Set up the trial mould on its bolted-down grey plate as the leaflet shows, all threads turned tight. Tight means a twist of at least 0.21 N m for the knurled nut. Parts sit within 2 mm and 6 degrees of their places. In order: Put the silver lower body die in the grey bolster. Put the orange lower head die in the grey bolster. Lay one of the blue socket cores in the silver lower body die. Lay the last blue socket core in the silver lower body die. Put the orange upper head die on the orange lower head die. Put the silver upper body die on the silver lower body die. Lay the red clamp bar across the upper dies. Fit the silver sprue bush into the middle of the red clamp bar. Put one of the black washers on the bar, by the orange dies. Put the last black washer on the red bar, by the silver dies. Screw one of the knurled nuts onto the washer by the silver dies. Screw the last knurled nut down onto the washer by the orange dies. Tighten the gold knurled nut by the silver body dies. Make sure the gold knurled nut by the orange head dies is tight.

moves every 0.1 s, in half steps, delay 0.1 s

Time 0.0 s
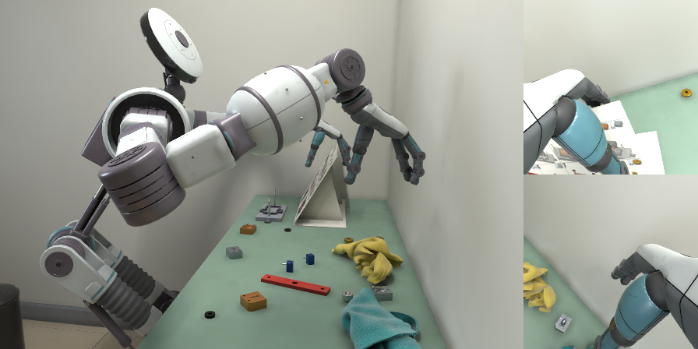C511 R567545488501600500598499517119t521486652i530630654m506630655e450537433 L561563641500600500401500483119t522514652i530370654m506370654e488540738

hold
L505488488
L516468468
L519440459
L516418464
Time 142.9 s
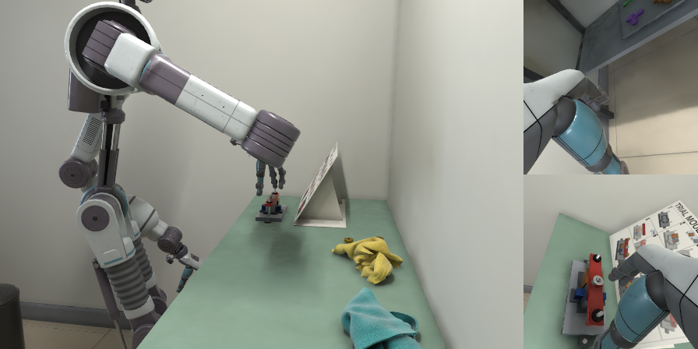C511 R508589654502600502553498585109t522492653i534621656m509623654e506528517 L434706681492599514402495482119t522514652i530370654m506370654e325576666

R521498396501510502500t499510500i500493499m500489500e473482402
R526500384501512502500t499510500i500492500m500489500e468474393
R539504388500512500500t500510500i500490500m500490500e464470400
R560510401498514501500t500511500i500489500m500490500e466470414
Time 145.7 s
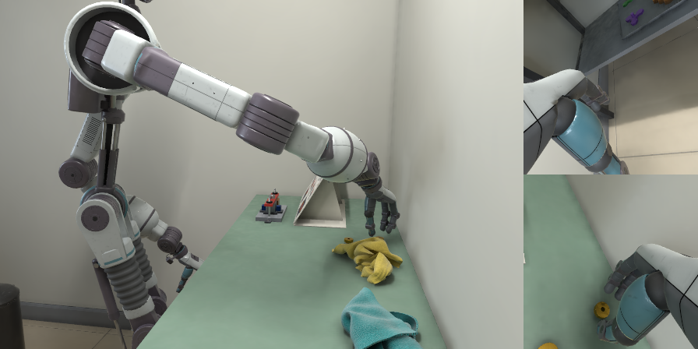C511 R598611595502600501582498557042t521527653i534589655m509589654e504517498 L434706681492599514402495482119t522514652i530370654m506370654e325576666

R501534502t500510500i500489500m500489500
R501518502t500510500i500490500m500493500
R500508500t500508500i500495500m500495500
Rt500507498i499497499m500496498
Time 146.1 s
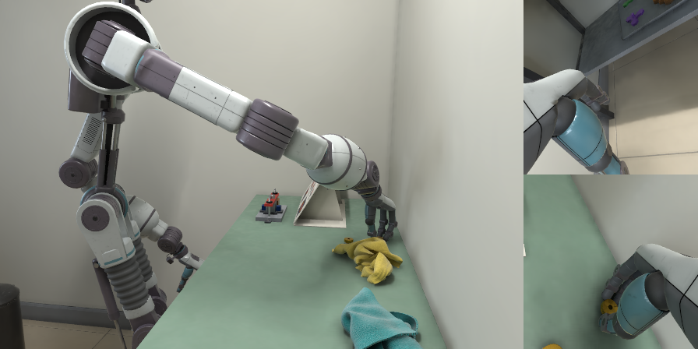C511 R598617595502600501582498557022t521536654i534577655m509578655e504521501 L434706681492599514402495482119t522514652i530370654m506370654e325576666

Rt503524491i498488495m499488494
Rt505539482i497480492m499480490
Rt506544479i497479491m499479490
Rt506544480i496478492m499478490
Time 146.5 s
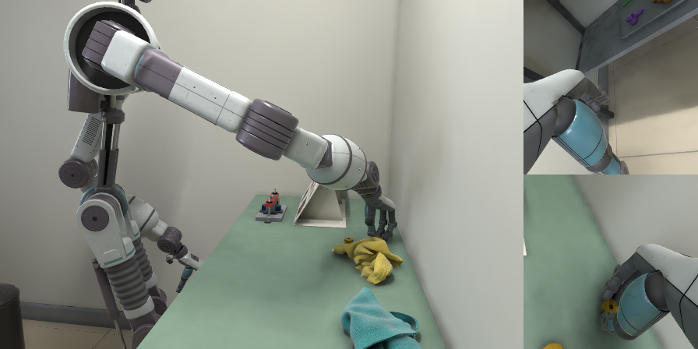C511 R598617595501600501582499557017t521538652i534575654m509577654e504521501 L434706681492599514402495482119t522514652i530370654m506370654e325576666

hold
R500496500i495478491
R498482501t506543480
R489456512t506540482i496480492m497479490
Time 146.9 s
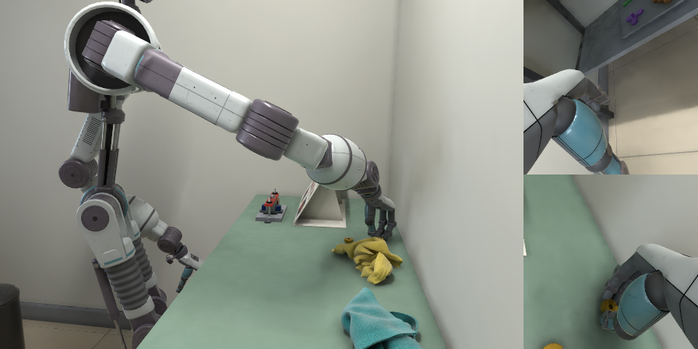C511 R598617595502600501582498557018t521538653i534575654m510577654e504521501 L434706681492599514402494482119t522514652i530370654m506370654e325576666

R472430531t505539484i497481493m497480491e505470482
R442428536500496500500t505537485m498481492e500470471
R412444520500492500500i497482493m499482492e483478451
R392464501500490500500t505536486e471488438
